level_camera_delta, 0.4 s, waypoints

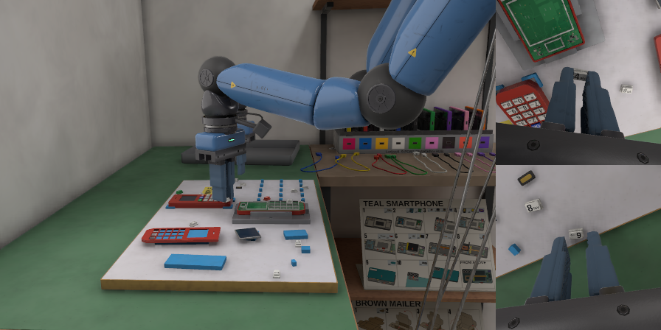R -38 273 1147, 0 100 -1, -94 0 34, 20. L -55 254 865, 0 100 0, -59 0 -81, 12. Base. Camera 322, -1 22 97, 100 3 0

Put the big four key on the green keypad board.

R500500500 L530500496500568500497
